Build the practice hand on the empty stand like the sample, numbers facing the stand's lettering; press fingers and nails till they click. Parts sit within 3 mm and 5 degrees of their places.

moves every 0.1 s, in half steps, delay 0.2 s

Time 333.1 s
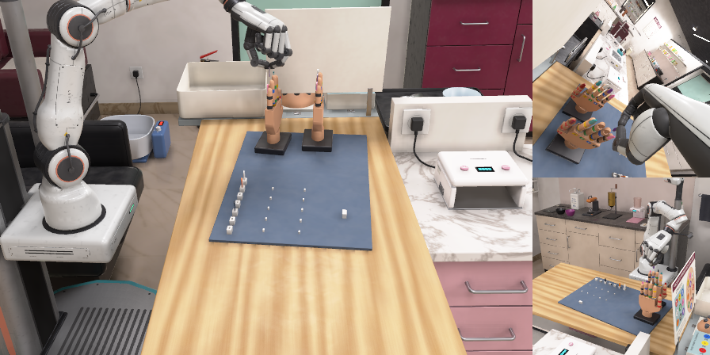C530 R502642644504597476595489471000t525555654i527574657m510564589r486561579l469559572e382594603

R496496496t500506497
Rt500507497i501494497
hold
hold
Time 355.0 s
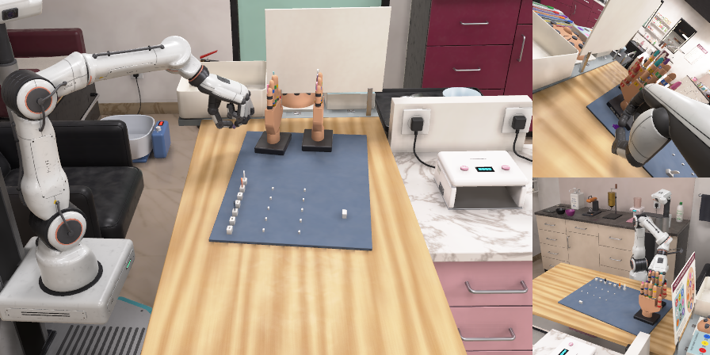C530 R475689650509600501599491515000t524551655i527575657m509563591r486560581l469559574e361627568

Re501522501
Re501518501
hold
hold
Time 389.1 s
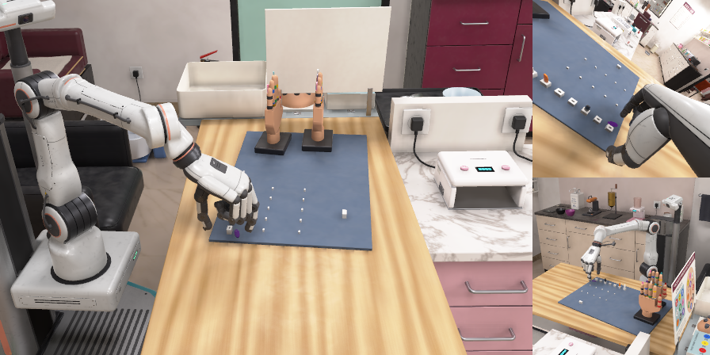C530 R473695531497600499600503492049t521518676i521615678m509562606r486557594l470555584e359634590

R486512505
R496514501
R500514500
R500510500
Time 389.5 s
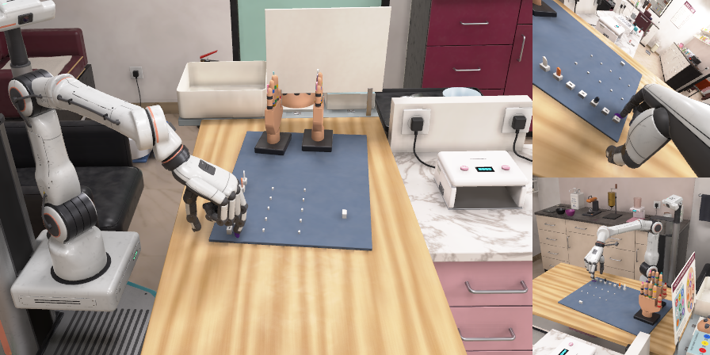C530 R468697533497600500600503492049t521518676i521615678m509562606r486557594l470555584e354635593

R500508500
R503508500
R509506498
R513506496
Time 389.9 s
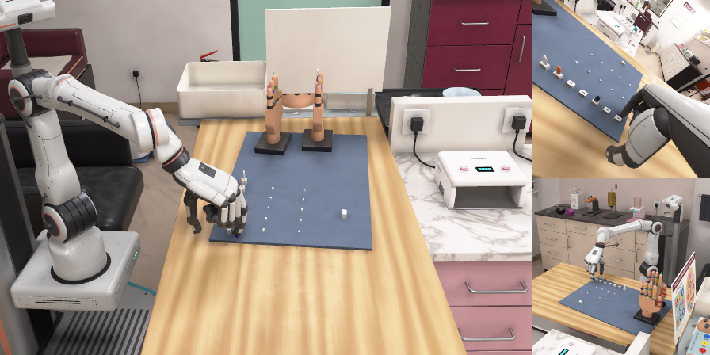C530 R468699533498600499600502492048t521518676i521615678m509562606r486557594l470555584e354635594

R520506495i500503500
R524506494i500506500
R527506494i500508500
R530506495i499510501
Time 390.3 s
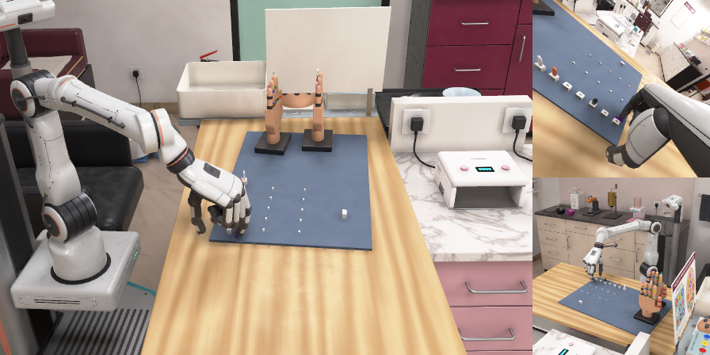C530 R471699532497600500600503492045t521518676i522609677m509562606r486557594l470555584e356634592

R530506495i499509501
R527506494i499510501
R523508496i499510500
R519508497i499511500
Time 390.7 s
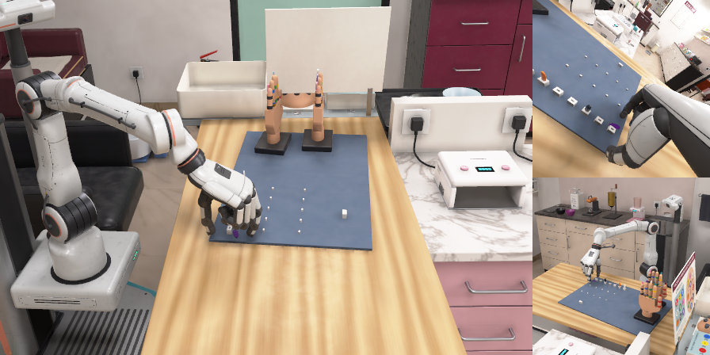C530 R477699531497600500600503492046t521518676i522611678m509562606r486557594l470555584e360634589

R513506496
R507504496i499510500
R503498497
R501490499
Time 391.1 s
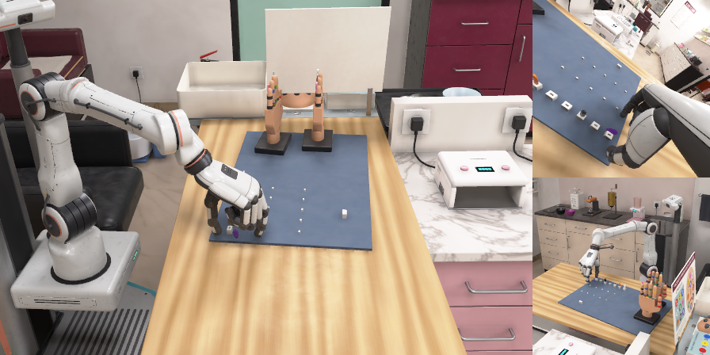C530 R480699530497600500600503493048t521518676i521615678m509562606r486557594l470555584e363634587

R502480496i500501500
R502474493i500494500
R502480493i501493500
hold
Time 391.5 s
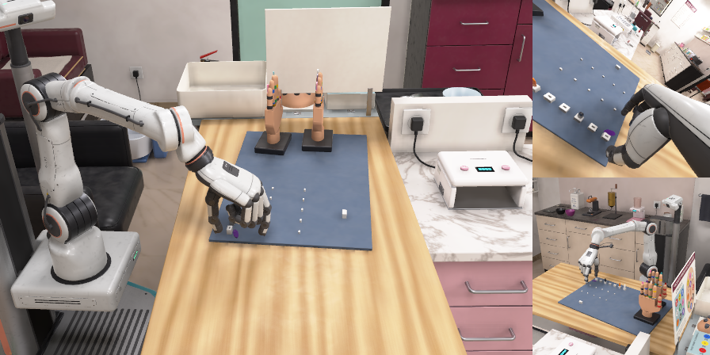C530 R481696529497600500600503492052t521518676i521622678m509562606r486557594l470555584e364634586

R499498499
Ri500499500
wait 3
R499498501500498500500t501503498i500494493
R499496501500496500500t501508491i501489484
R499496499500492500500t501512482i502488481
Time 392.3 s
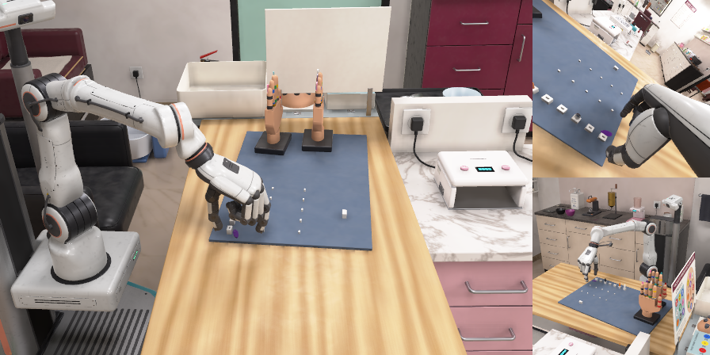C530 R481694529496600500600504492049t521518676i521615678m509562606r486557594l470555584e365634586

R499498499500490500500t500507486i502490487
R497498500501486499500t500502491i501490495
R497496500500484497500t501506494
R496496498500482497500t502511496i501495500
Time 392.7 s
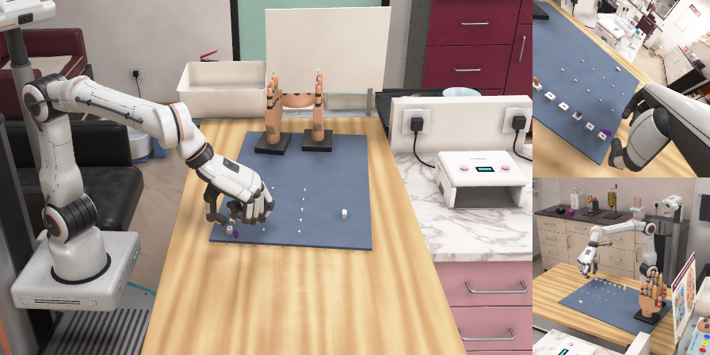C530 R481694529496600499600504498028t522531660i523599658m509562606r486557594l470555584e366635585

R497500500501480499500i501497500
R496504498501480499500t501506500i500498500
R497506500501480499500t500502500
R497506497500482497500t500501500
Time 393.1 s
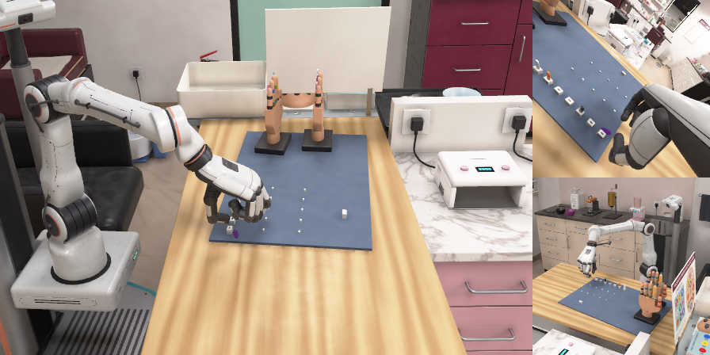C530 R481693528498600499599502512015t524540655i525592657m509562606r486557594l470555584e367635583

R497510497501482499500t500498499i500498499
R497512500500484500500t500501499i500496499m500500496r500500497l500501498
R499510501500486500500t500501500i500499500m499500500r500500499l501500500
R497508500501486499500i500501500m500500501r500500501l500500501
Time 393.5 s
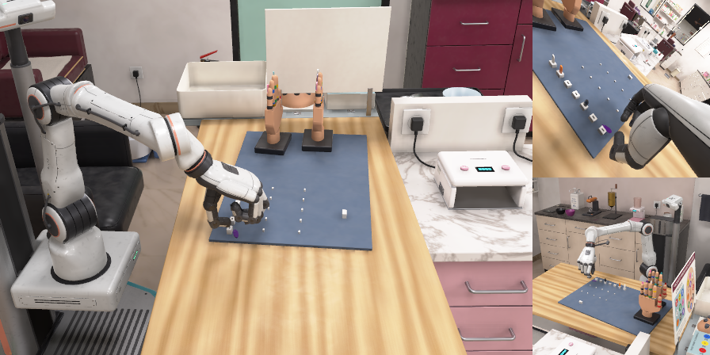C530 R480695528500600499597501526013t524542655i524591657m509562606r486557594l470555584e370635581

R497510497501488499500
R499508499500492500500
R499504501500496500500
R499500501500498500500
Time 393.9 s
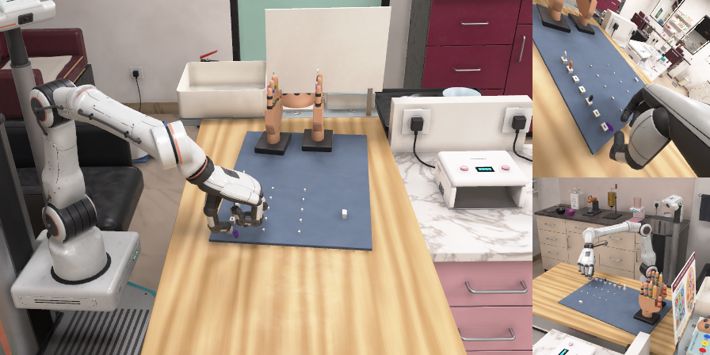C530 R480698528500600499593500536012t524542655i525590656m509561605r486557594l469556585e372636579

hold
hold
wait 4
R498506507
R498512513500502500500
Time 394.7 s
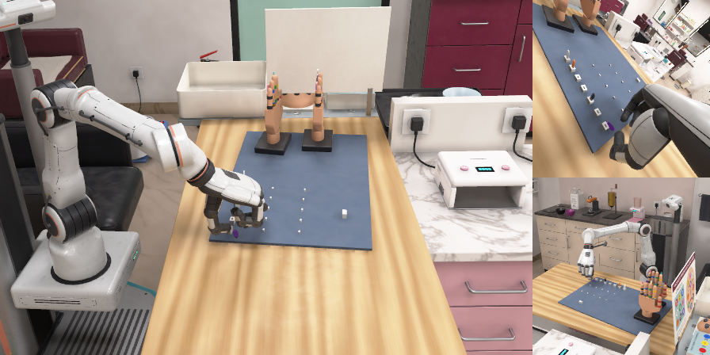C530 R480698528500600499593500538012t524542655i525590656m509561605r486557594l469556585e372636579

R498510513
R500508508
R500514506
R500518503
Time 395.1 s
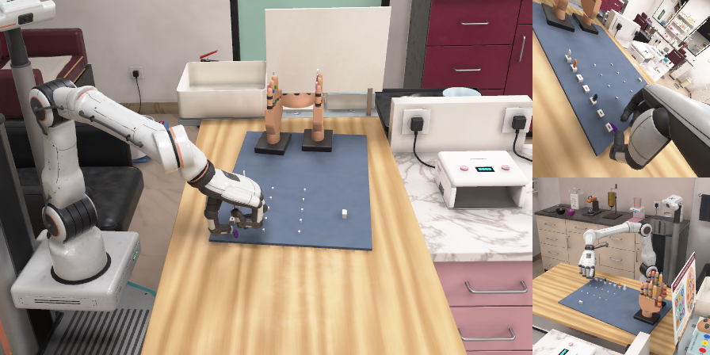C530 R480700530500600499593500537012t524542655i525590656m509561605r486557594l469556585e371636580

R499516501
R499514501
R500508500
R500502500
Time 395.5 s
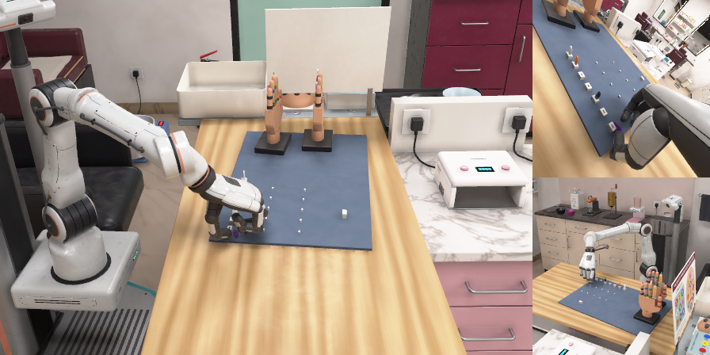C530 R480704530500600499593500537012t524542655i525590656m509561605r486557594l469556585e371635580

hold
hold
R497502500502502496500t500505500i500496501
R497502500503502492500
Ri500496501
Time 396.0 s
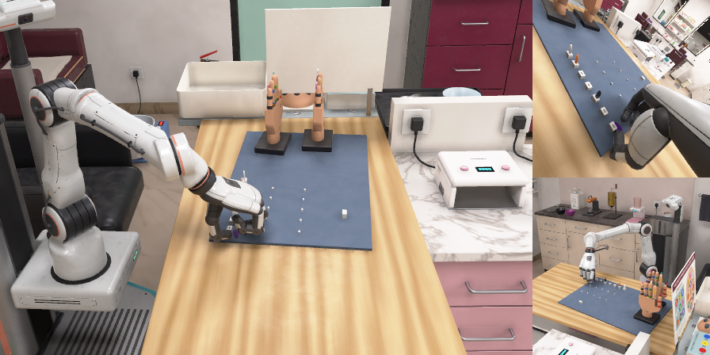C530 R480705530500600499593500537012t524542655i525590656m509561605r486557594l469556585e371635580

Rt500503500i501495500
R499500499i501495500
R499496499t500503500i501495500
R500488500t500503500i500495500
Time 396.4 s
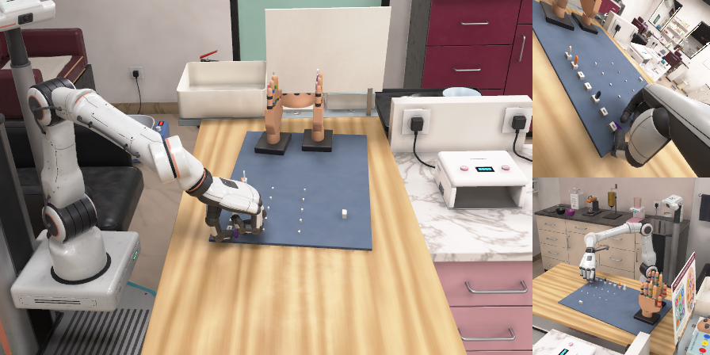C530 R480705530504600501593496536005t524547655i525587657m509561605r486557594l469556585e370635581

R501482501t500503500i500495500
R504480502t500504500i500495500
R507480502t500504500i501495500
R513480502t500504500i501495500
